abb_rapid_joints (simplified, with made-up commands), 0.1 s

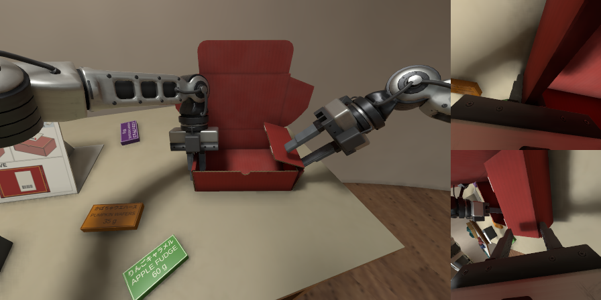R joints 90 82 -89 116 -55 62 -146, 382 -226 104, 11 69 -72, -11 -71 -70, 55. L joints 98 3 -113 64 -55 90 -134, 429 5 23, -39 6 -92, -16 -99 0, 13. Torso joints 278. Base. Head -10 42. Camera 120 -14 378, 74 -13 -67, -17 -99 0
T_ROB_R: MoveAbsJ [89.5,82.1,-89.2,116.2,-54.8,61.6,-145.7], v10, fine, tool0;
T_ROB_R: g_MoveTo 55.5;
T_ROB_L: MoveAbsJ [98.4,2.7,-112.7,64.4,-54.7,89.9,-134.0], v10, fine, tool0;
T_ROB_L: g_MoveTo 13.4;
Set_torso [277.5];
Set_base [0.0,0.0,0.0];
Set_head [-9.7,41.9];

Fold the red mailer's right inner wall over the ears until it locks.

T_ROB_R: MoveAbsJ [91.9,77.6,-89.1,117.5,-64.0,66.2,-135.5], v200, fine, tool0;
T_ROB_R: g_MoveTo 51.5;
T_ROB_L: MoveAbsJ [96.5,1.4,-113.2,60.7,-53.8,92.3,-135.8], v150, fine, tool0;
Set_torso [276.6];
Set_base [0.1,0.0,0.0];
